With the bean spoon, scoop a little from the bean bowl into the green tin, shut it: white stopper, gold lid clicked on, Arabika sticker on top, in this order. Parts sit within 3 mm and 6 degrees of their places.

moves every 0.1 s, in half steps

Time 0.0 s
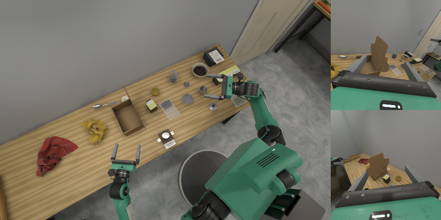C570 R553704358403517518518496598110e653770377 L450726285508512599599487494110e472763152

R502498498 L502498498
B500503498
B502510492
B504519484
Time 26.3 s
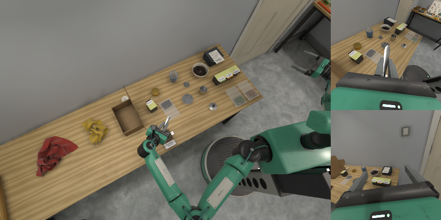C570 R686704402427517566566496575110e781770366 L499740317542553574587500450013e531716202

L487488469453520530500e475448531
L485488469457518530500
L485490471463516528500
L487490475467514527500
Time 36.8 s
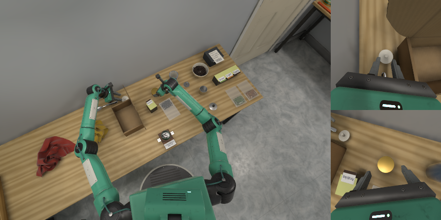C570 R484789394457587525551500586090e574768321 L415793383558580516526500403033e388747280

L504498498500500498500
hold
hold
L502498498
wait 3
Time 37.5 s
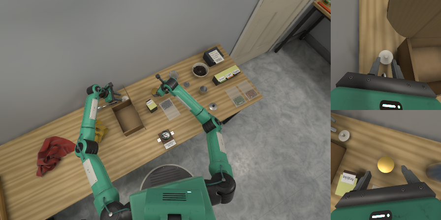C570 R483789394457587525551500586090e574768321 L415793383558580516526500404033e388747280

L512512505
L522526509
L526530509
L520526507
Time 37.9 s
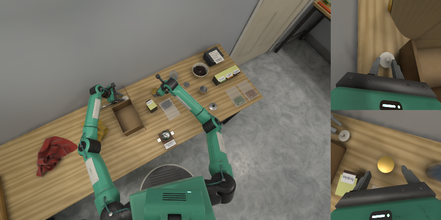C570 R483789395457587525551500586090e574768321 L418798385558580516526500404033e392749283

L520522503
L516518501
L510510498
L506504498
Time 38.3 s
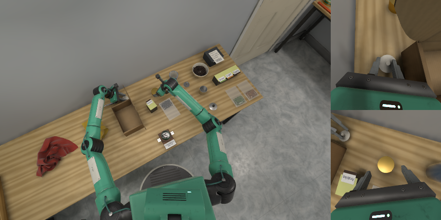C570 R483789394457587525551500586090e574768321 L421802386558580516526500403033e395750284

hold
hold
hold
L502502498500500500467
hold
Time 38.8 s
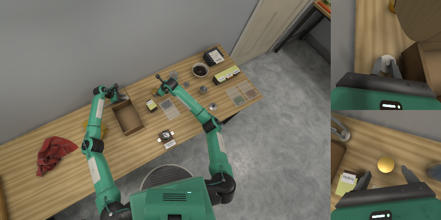C570 R483789394457587526551500586090e574768321 L422802386558580516526500403015e395750284

hold
L500502496
L494490494
L484468489500496500500
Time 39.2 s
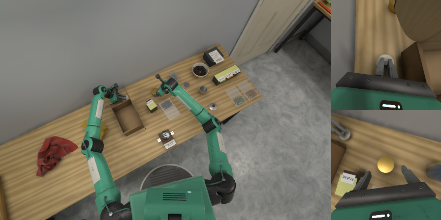C570 R484789395457587525551500586090e574768321 L421801386558580516527500404011e395750284

L479444485500494500500
L477434481500494500500
L479432481500494500500
L483432479500492500500
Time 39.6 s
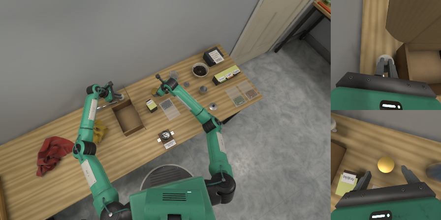C570 R483789394457587526551500586090e574768321 L416787382557580519532500405011e386747279

L489432475500492500500
L491432470500494500500
L500430456500494500500
L509428436500492500500
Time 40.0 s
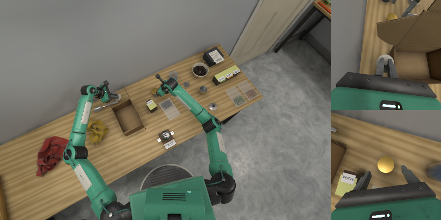C570 R483789395457587525551500586090e574768321 L415773375555580522537501407011e376743272

L522436415500492500500
L537454398500494498500
L549474390500496498500
L553488386498498498500
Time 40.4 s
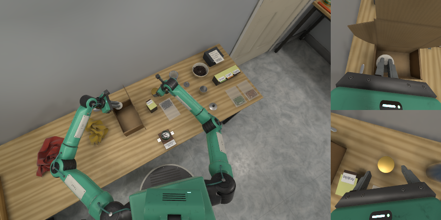C570 R483789394457587525551500586090e574768321 L423764353554580526541501409011e364743256

L557496386498498498500
L557500386
L559504387
L561504389500500500500
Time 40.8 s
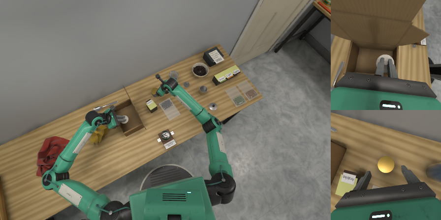C570 R483789394457587525551500586090e574768321 L435765329554580526543501410011e356744241

L563506391
L567506393e486496463
L575508399498498500500e493498480
L584508408e500506500
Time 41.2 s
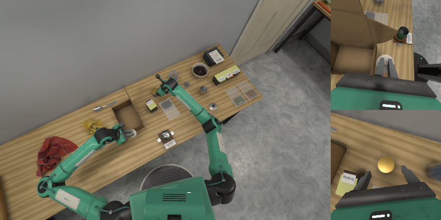C570 R483788394457587526551500586090e574768321 L450766307553580527544501410011e352743233

L596510422500496498500
L607512443500492498500
L614516469500484500500
L616520495500474500500
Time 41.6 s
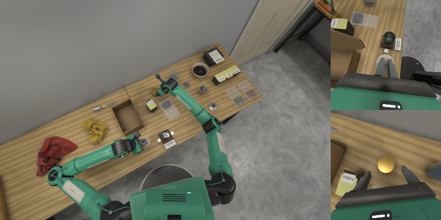C570 R483789394457587526551500586090e574768321 L472770297551580532552501415011e359749245

L612526513500464500500
L601534527500456500500
L575536529500462498500
L545534524502476498500
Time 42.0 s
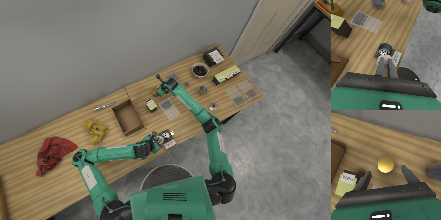C570 R484789395457587525551500586090e574768321 L492777303541580544573500432011e380761267

L519528515502486500500
L508514506
hold
hold
hold
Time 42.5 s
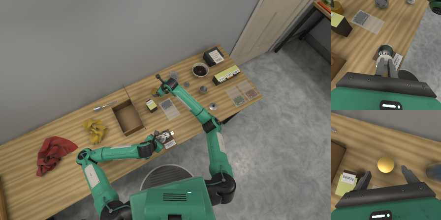C570 R484789394457587525551500586090e574768321 L493780305539580546576501435011e384765269

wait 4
L500500498
hold
L500500498
hold
hold
L509500512
L521502525
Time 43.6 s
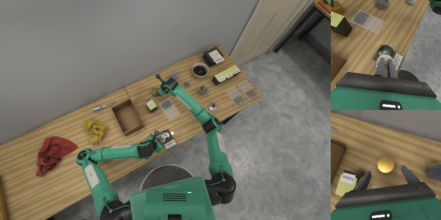C570 R483789394457587526551500586090e574768321 L494781306539580546576501435011e385765269

L529502533e525496525
L531504533e527496525
L521510523
L510518510
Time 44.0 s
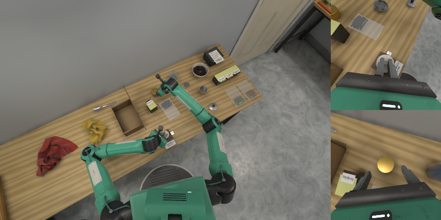C570 R484789395457587525551500586090e574768321 L499782313539580546576501435011e390765274

L504518502
L502516500
L500516498
L498518498
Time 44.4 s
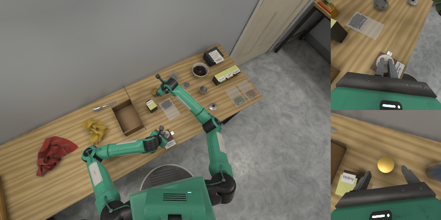C570 R484789394457587525551500586090e574768321 L500786313539580546576501434011e390767273

L498522498498500500500
L498528498
L498530498
hold
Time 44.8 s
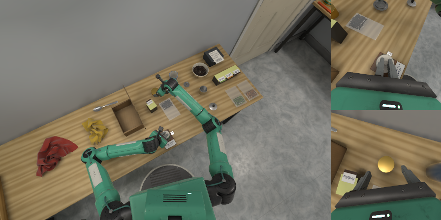C570 R484788394457586526551500586090e574768321 L500786313541578548575501434011e390768271

hold
hold
L498524498494500504525
L498516498
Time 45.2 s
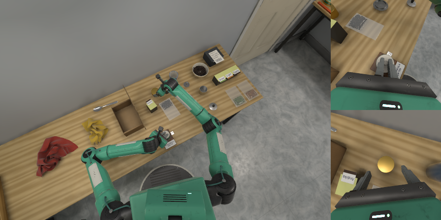C570 R484789394457587526551500586090e574768321 L500786313541578547576501434021e390768271

L498508498
R500498500 L502498494496500504500
R494512502 L496480490498498504500
R484526505 L487460483498494502500
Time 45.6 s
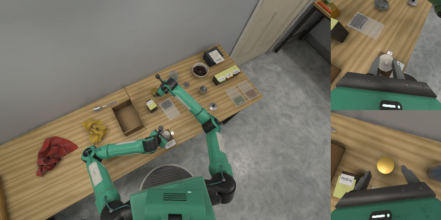C570 R482791395457587525551500586090e573768321 L499784312539580546576501435036e390767272

R480536509 L463452474496478504500
R479536511 L443452465494462504500
R484532509 L434450461492454504500e490472506
R486526505 L434452463492454506500e490468510
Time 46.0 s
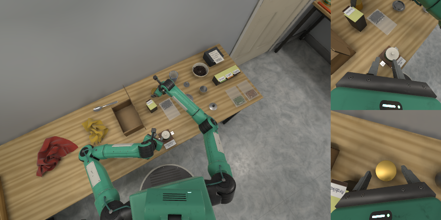C570 R478798398457587525551501586090e568769320 L487773305524583551591500458036e388762274

R490522504 L449468472494464504500e490462510
R492518504 L471486479494476502500e488462509
R494512502 L486494489496488502500e492474508
L496498496e496490502
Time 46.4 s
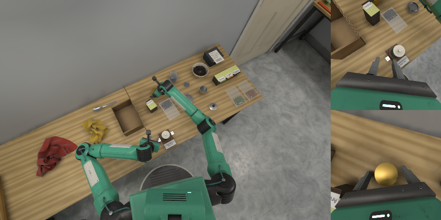C570 R476802399457587525551500586090e566770320 L481770302515585551596500472036e386755276

R500500498
hold
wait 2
R502498498500500500460 L500498498500500500484
R502498498500500500460
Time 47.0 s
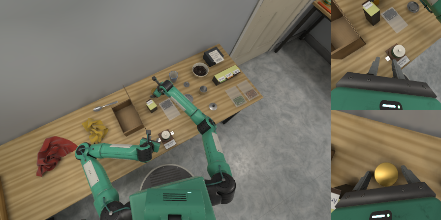C570 R476802399457587525551500586088e566770320 L481770302514585551596500473028e386755276

R500498498500500500460
R500498498500500500470
R502494498
R508474494500498500500
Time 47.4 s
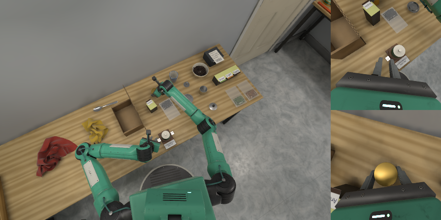C570 R477802399457587525551500586061e566770320 L481770302514585551596500473020e386754276

R519450487502496500500
R544436466502492500500
R565434445500488500500
R572442421498482500500e581512484
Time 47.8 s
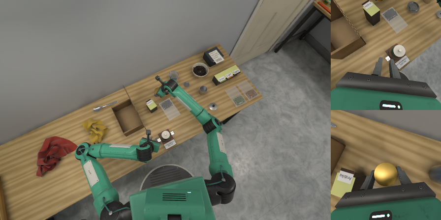C570 R485790392456586524547499588061e577769320 L481770302515585551596500473020e386754276

R566452405498480500500
R555458394498478500500
R545460388498478500500
R535464379498478500500
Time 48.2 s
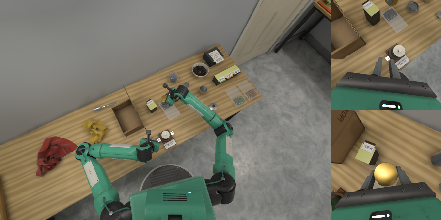C570 R497781370453586517533500594061e595771314 L481770302515585551596500473020e386755276

R528468375498478500500
R522472375498480500500e541512474
R518478373498480500500
R518486373500480500500
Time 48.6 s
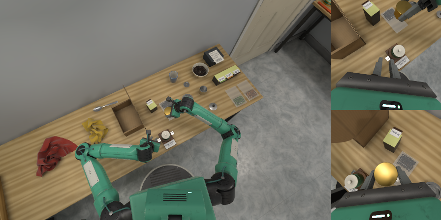C570 R503775344451586510519500598061e605773308 L481770302515585551596500473020e386754276

R518494373500480500500
R520506377498480500500
R521514385498482500500
R518522413498488500500
